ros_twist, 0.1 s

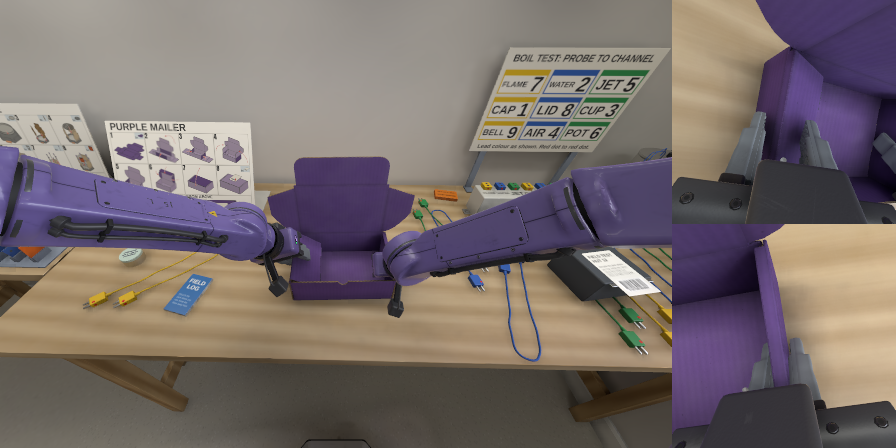R 504 -127 26, 54 -1 -84, 2 -100 3, 13. L 503 92 73, 45 -29 -85, 3 -94 33, 36. Base. Head 0 43. Camera 129 0 523, 73 0 -68, 0 -100 0

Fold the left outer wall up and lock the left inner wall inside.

right_twist: {linear: {x: 0.000, y: 0.000, z: 0.000}, angular: {x: 0.00, y: 0.00, z: 0.00}}
right_gripper: {position: 0.004}
left_twist: {linear: {x: -0.004, y: -0.005, z: -0.077}, angular: {x: 0.63, y: -0.20, z: 0.05}}
left_gripper: {position: 0.031}
cmd_vel: {linear: {x: 0.000, y: 0.000}, angular: {z: 0.00}}
head: {pan: 0.00, tilt: 0.00}
